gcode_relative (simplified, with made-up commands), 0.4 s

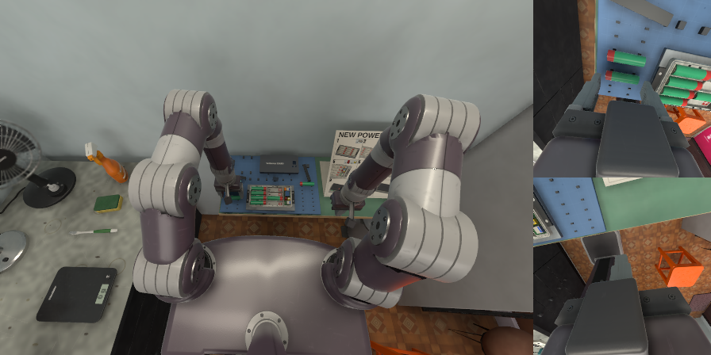R 294 -253 1001, 0 0 -100, 1 -100 0, 0. L 385 160 932, 0 0 -100, 0 -100 0, 73. Base. Camera 10 2 1728, 50 1 -86, 3 -100 0

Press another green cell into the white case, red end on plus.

T2 G91 G1 X0.0 Y-0.6 Z-10.3
